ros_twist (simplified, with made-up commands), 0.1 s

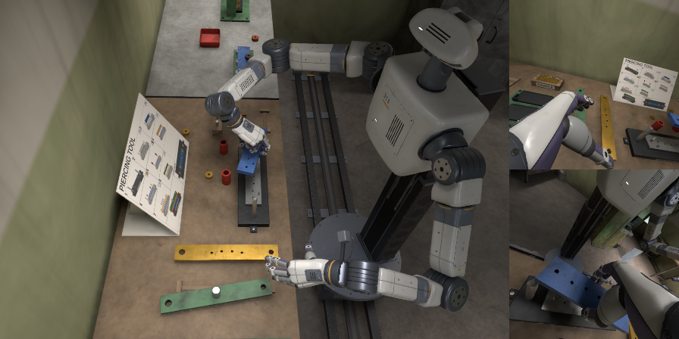R 495 -177 179, -2 -1 -100, -86 51 2, 49, tips 15 15 125, 24 79 125, 6 80 125, -10 42 56, -22 42 51. L 520 252 228, 7 -77 -64, -100 -9 0, 96, tips 15 12 123, 21 -106 124, 4 -106 125, -13 -107 122, -28 -104 102. Base. Camera 788 676 1219, -21 -58 -79, -96 28 4

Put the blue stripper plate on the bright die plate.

right_twist: {linear: {x: 0.006, y: 0.061, z: -0.073}, angular: {x: -0.04, y: 0.01, z: 0.51}}
right_gripper: {position: 0.034}
right_thumb: {thumb_x: 0.000, thumb_y: 0.000, thumb_z: 0.000}
right_index: {index_x: 0.000, index_y: 0.000, index_z: 0.000}
right_middle: {middle_x: 0.000, middle_y: 0.000, middle_z: 0.000}
right_ring: {ring_x: 0.000, ring_y: 0.000, ring_z: 0.000}
right_little: {little_x: 0.000, little_y: 0.000, little_z: 0.000}
left_twist: {linear: {x: 0.000, y: 0.000, z: 0.000}, angular: {x: 0.00, y: 0.00, z: 0.00}}
left_gripper: {position: 0.096}
left_thumb: {thumb_x: 0.000, thumb_y: 0.000, thumb_z: 0.000}
left_index: {index_x: 0.000, index_y: 0.000, index_z: 0.000}
left_middle: {middle_x: 0.000, middle_y: 0.000, middle_z: 0.000}
left_ring: {ring_x: 0.000, ring_y: 0.000, ring_z: 0.000}
left_little: {little_x: 0.000, little_y: 0.000, little_z: 0.000}
cmd_vel: {linear: {x: 0.000, y: 0.000}, angular: {z: 0.00}}
